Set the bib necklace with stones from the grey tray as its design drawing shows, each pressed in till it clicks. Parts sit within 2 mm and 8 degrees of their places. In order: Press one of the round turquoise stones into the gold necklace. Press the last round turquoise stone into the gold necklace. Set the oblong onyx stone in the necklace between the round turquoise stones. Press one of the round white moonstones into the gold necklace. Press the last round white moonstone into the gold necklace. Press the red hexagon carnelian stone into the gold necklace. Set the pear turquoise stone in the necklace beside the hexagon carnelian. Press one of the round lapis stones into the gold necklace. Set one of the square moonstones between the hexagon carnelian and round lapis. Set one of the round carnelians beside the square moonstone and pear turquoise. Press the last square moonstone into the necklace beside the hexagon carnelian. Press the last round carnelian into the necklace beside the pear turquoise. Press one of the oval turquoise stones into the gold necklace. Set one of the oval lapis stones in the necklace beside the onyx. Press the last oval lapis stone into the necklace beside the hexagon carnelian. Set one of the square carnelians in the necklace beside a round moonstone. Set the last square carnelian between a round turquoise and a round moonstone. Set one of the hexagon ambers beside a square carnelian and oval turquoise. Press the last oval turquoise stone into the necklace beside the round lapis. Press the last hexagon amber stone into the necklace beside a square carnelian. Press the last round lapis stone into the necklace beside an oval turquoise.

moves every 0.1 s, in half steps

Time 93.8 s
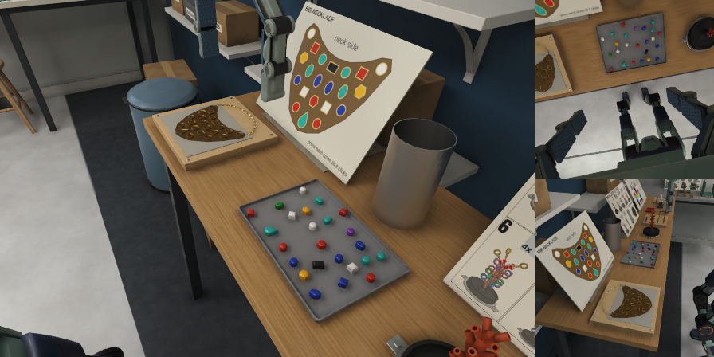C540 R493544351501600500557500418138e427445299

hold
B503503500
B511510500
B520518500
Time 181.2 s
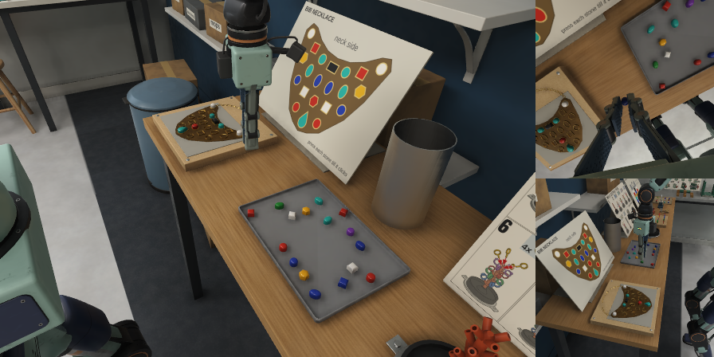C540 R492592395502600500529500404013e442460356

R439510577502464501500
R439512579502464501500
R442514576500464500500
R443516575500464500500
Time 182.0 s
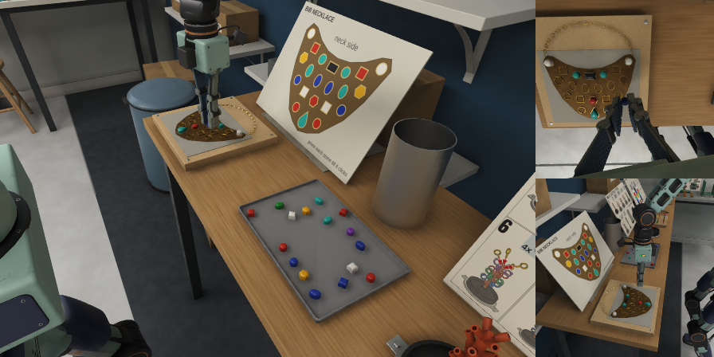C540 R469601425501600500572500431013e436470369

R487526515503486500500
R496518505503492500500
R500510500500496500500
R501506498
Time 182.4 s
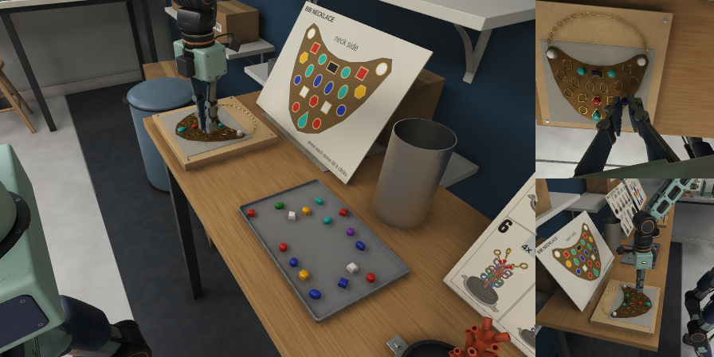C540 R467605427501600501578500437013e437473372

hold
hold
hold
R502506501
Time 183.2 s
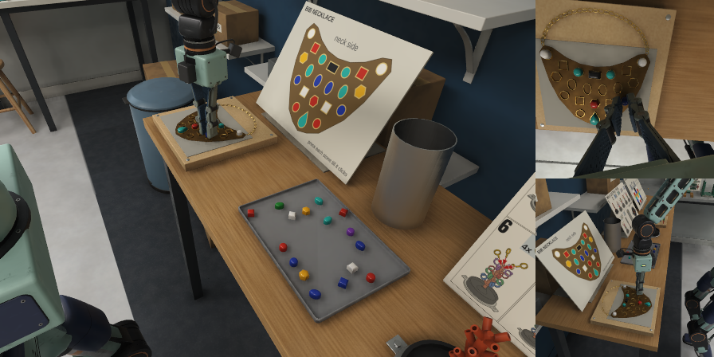C540 R467608427501600501578500437013e438475373

R500506500
R500508500
R500512500
R500516500
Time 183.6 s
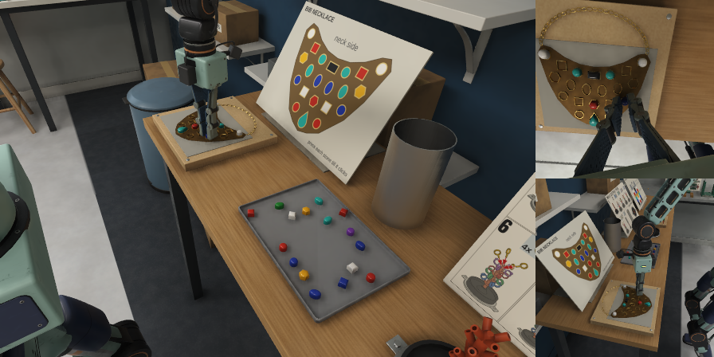C540 R467609427501600501578500437013e438475374

R500522500
R500524500
R500526500
hold
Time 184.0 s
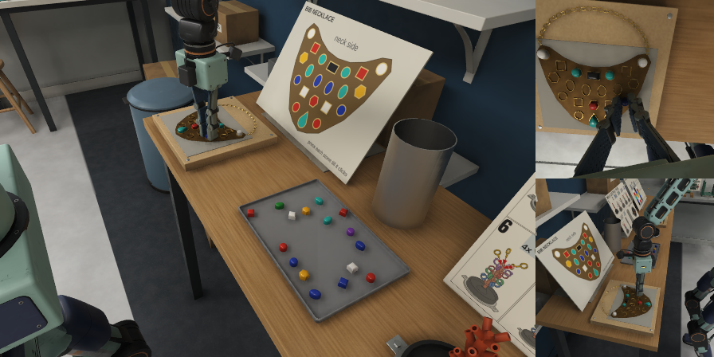C540 R467610427501600501578500437013e438476374

hold
R500514500
R500504500
R500498500
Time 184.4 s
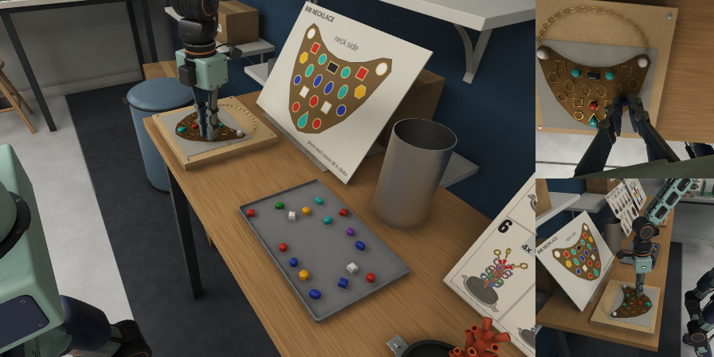C540 R467610427501600501578500437013e438476374

R500494500
hold
hold
R500496500500500500510
R500498500500500500504
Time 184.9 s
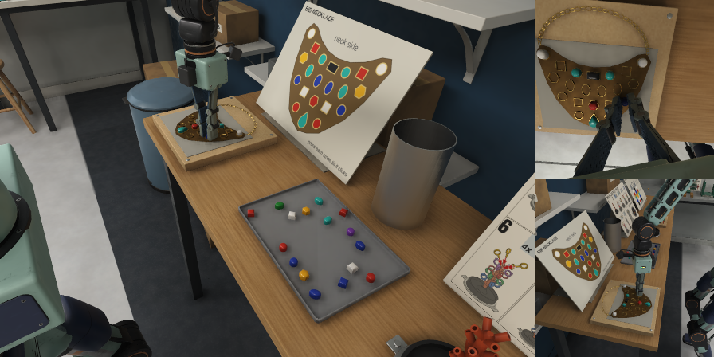C540 R468610427501600501578500437015e438475374

hold
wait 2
R500500500
R500498500
R500496500
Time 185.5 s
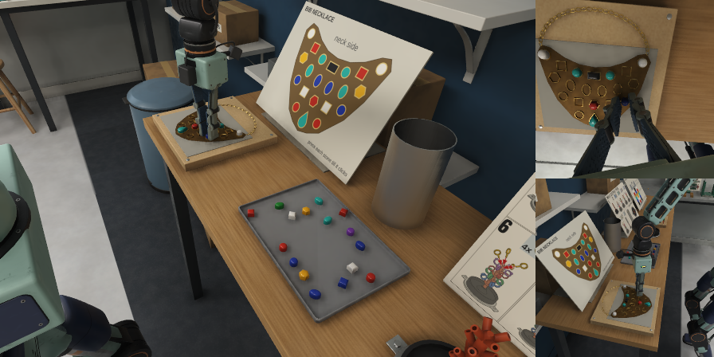C540 R468609427501600501578500437017e438475374

R500488500
R500480497e491490492
R506472489500498500500e493482486
R515468479500496500500
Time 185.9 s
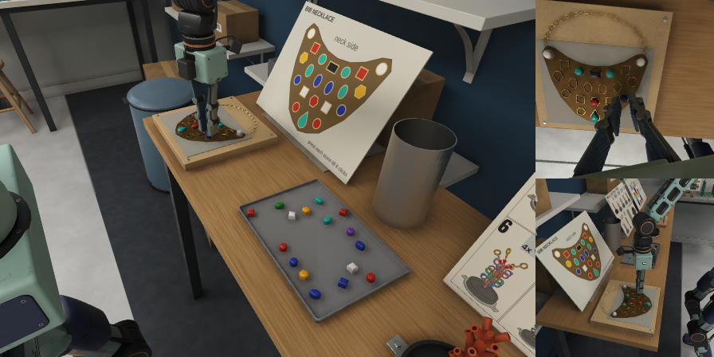C540 R468605426501600501578500437017e437473372

R532466462500492500500
R545468443500488500500
R552470431500486500500
R557474422497484500500
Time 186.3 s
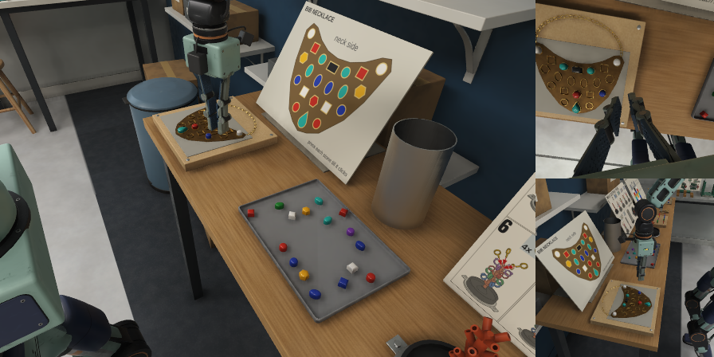C540 R476598415501600501583500444017e441465363

R562480419497484500500
R562486419500484500500
R561492421500484500500
R562498419497484500500
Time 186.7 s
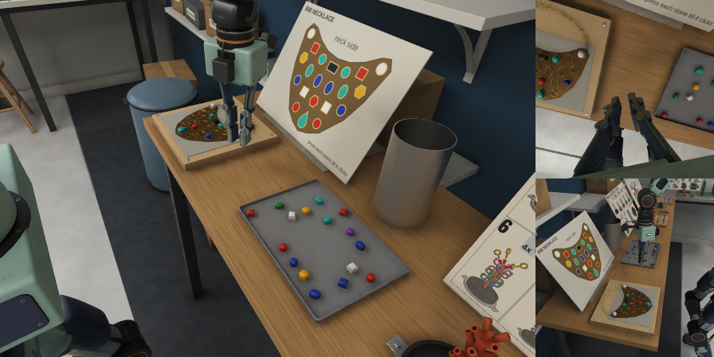C540 R490595397501600501589500454017e448460352

R562508419497484500500
R561516421498484499500
R561522421498484499500
R558528424498484499500
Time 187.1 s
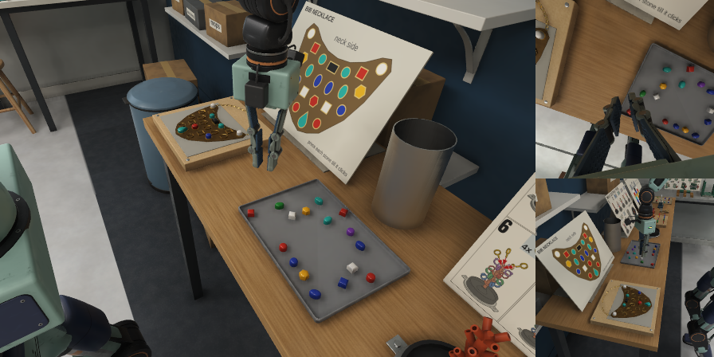C540 R503598380501600500594500465017e457460346

R556532430498484499500
R548536436498484499500
R536538454501486498500
R521538471500488500500
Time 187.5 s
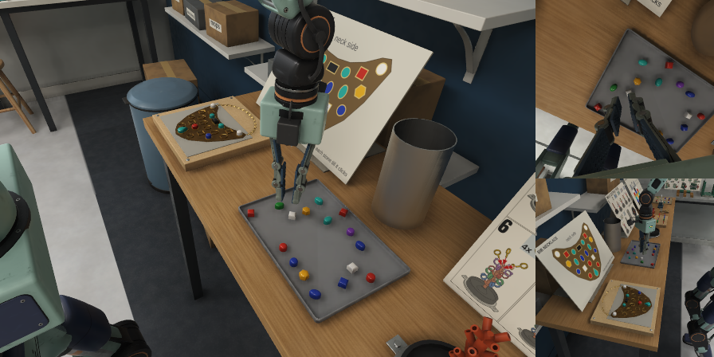C540 R513605366501600500597499477017e467464341

R512530486498492499500
R505520497498494499500
R500510500
R500504500
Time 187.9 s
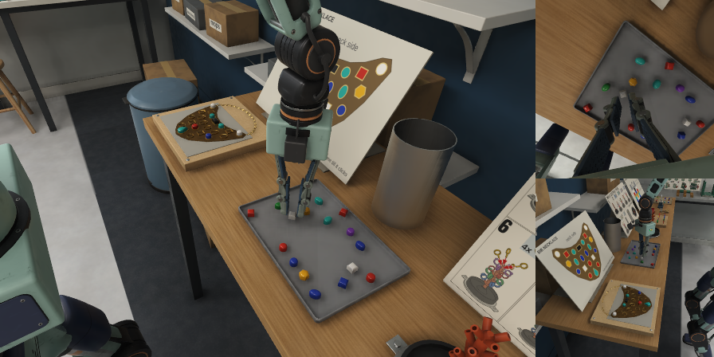C540 R515610364501600499598499482017e471467342

hold
hold
R500508503503500500500
R499514504503502500500
R500516503
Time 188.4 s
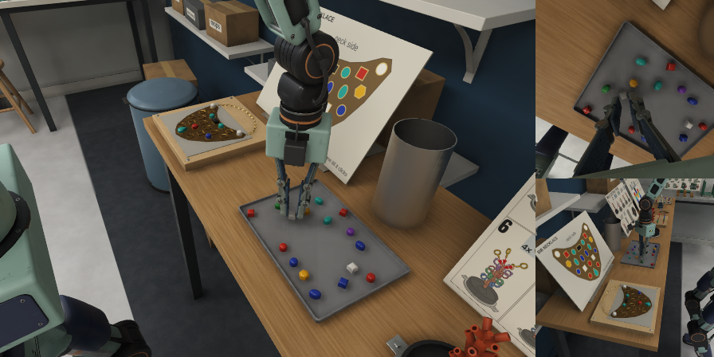C540 R515612364501600500598499481017e472468342

R500514503
R499510502
R500508500
R500506500
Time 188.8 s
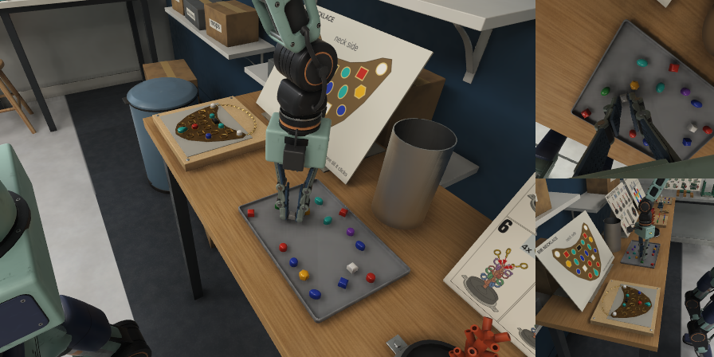C540 R514614365501600500598499481017e473469343

hold
hold
R500500500500500500483
hold
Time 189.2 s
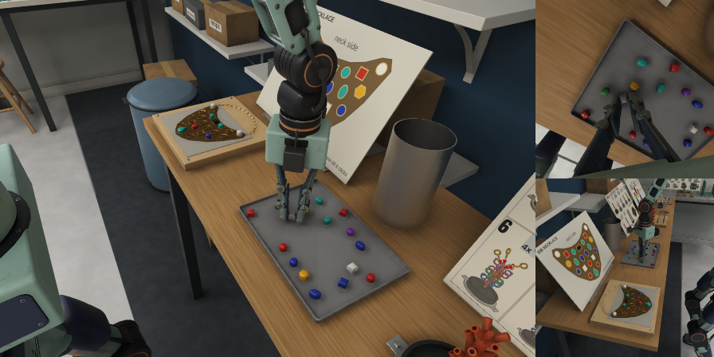C540 R515615365501600500598499481015e473470343

hold
hold
hold
hold
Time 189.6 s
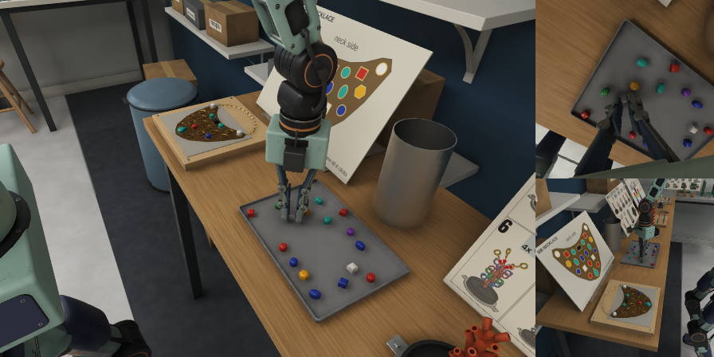C540 R515615365501600500598499481012e473470343

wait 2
R500494500
R500486500
R500476500e484486497
R499468502e478482495
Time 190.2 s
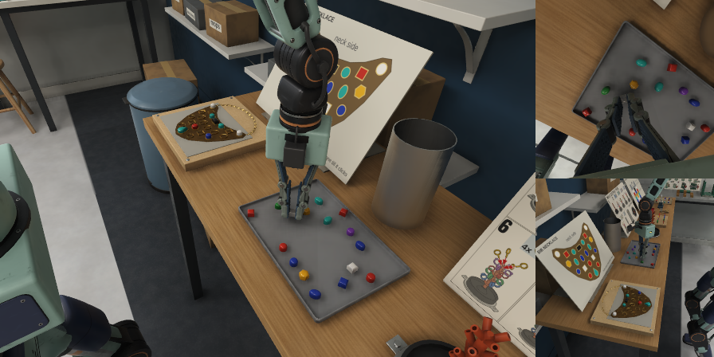C540 R515613365501600500598499481012e471468342

R490462509500496500500e474478494
R483460520500494500500e470478498
R468462538499490502500
R454462558499484502500
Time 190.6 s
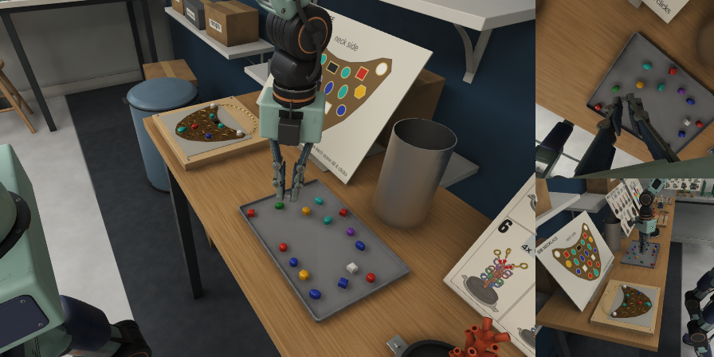C540 R511604369501600500599499485012e465463342

R444460570500478500500
R437462575500476500500
R433468580500476500500
R434474583500476500500
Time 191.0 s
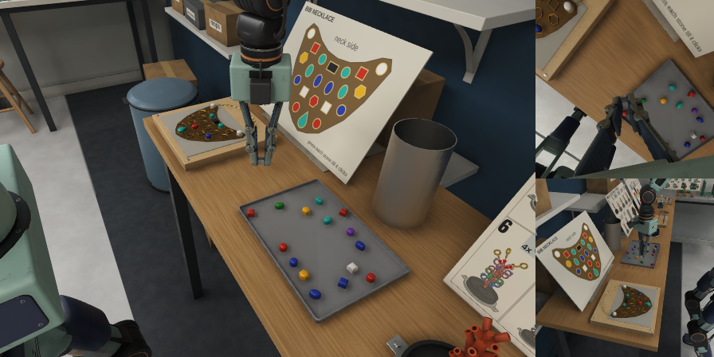C540 R498595386501600500600499502012e455459345

R434482583500476500500
R432488584500476500500
R432498584502476501500
R432506584502476501500
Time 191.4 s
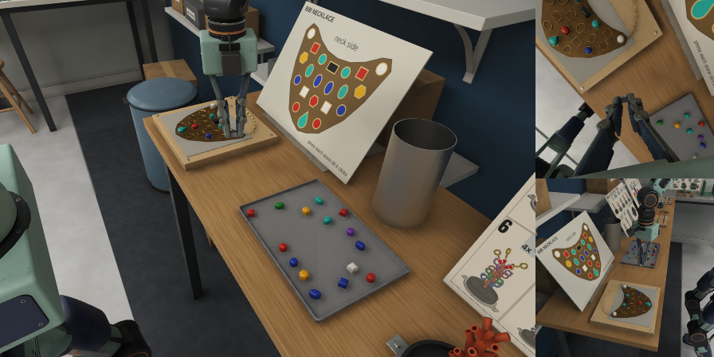C540 R483593405501600500598499521012e449460352

R434512583502476501500
R434518583500476500500
R438524578500476500500
R445528566503476500500
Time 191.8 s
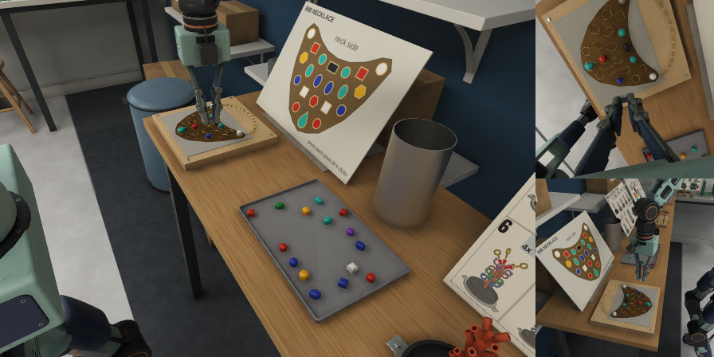C540 R469597423501600500593499538012e446467362

R459534549503480500500
R473536535503482500500
R487530518502486501500e498520522
R496520505502492501500
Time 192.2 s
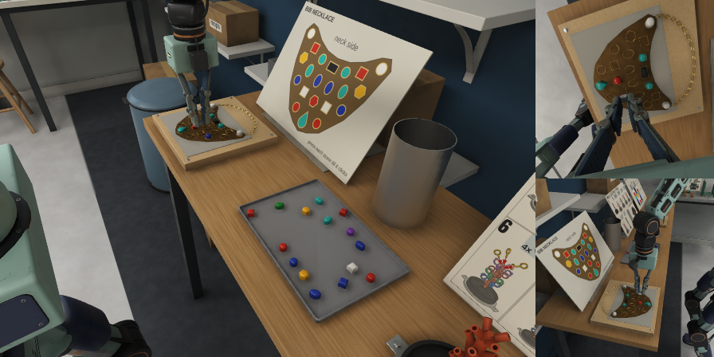C540 R463603431501600501587498550012e444473369

R500512500
hold
hold
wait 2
R500508500
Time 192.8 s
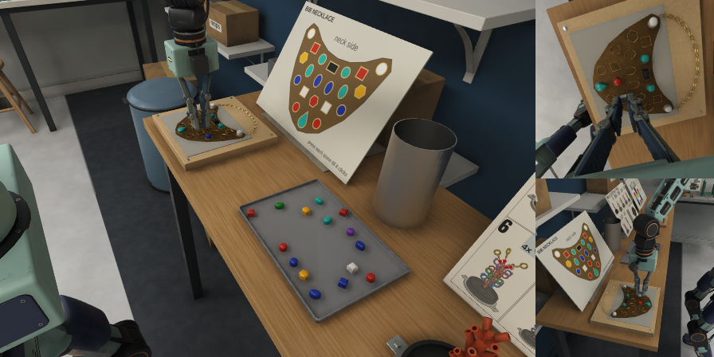C540 R462605431501600501586498551012e445473370

R500516500
R500516500
R500512500
R500510500
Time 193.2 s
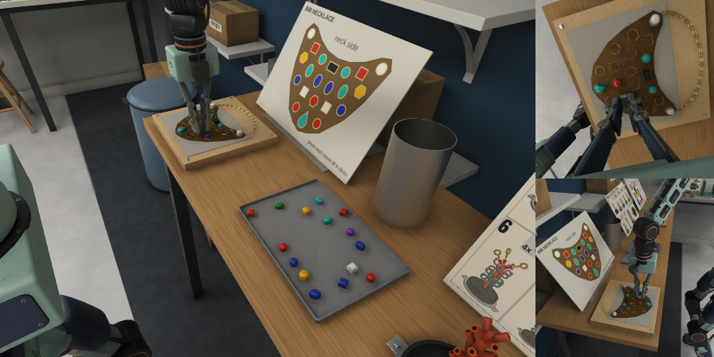C540 R462608431501600501586499551012e445475371

R500508500
R500508500
R500510500
R500516500
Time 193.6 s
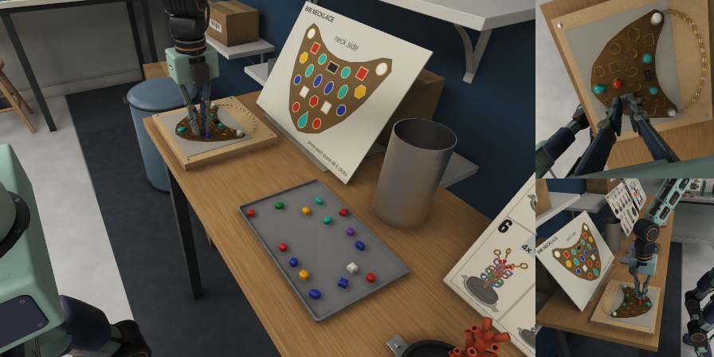C540 R462609431501600502586498551012e445476372

R500522500
R500524500
R502526501
hold
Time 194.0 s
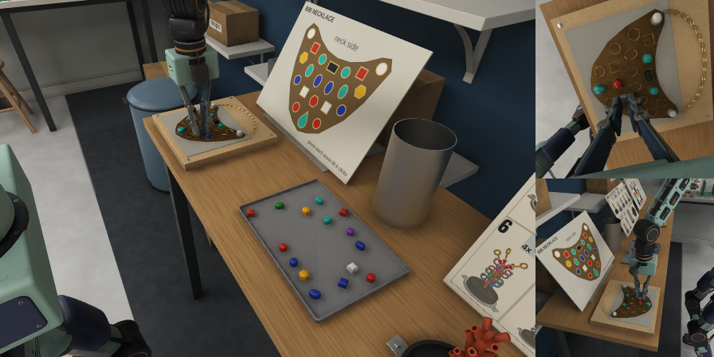C540 R462610431501600502586498551012e445476372

hold
hold
R500514500
R500506500
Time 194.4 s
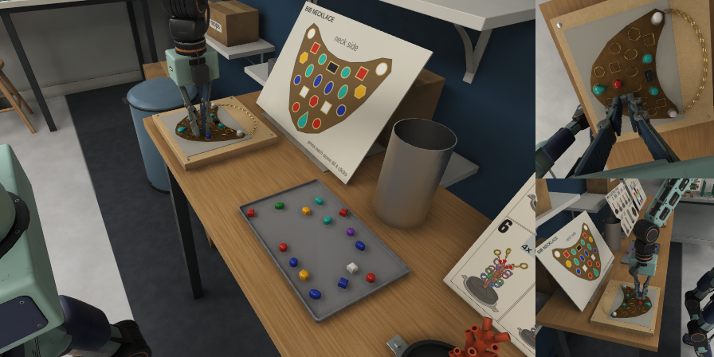C540 R462610431501600502586498551012e445476372

R500500500
R500496500
hold
hold
R500498500500500500510
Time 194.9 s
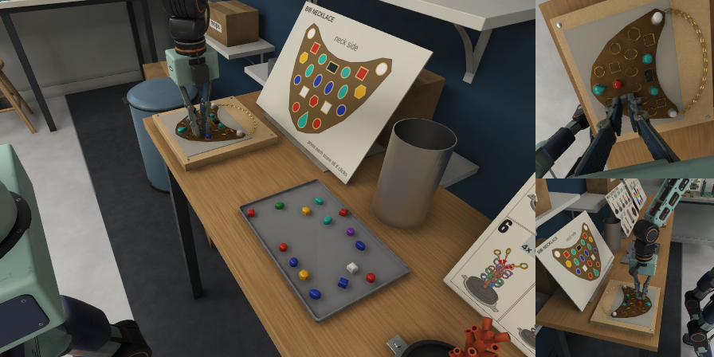C540 R462610431501600501586498551012e445476372

R500498500499500502505
hold
R500502500500500500500
R500502500
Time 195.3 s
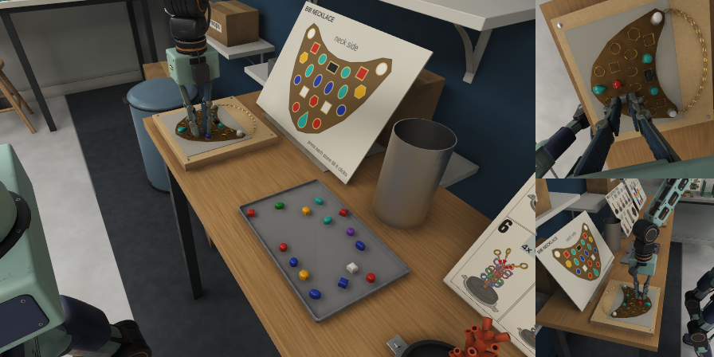C540 R462610431501600501586499551017e446476372

R500500500
R500498500
R500496500
R500488500
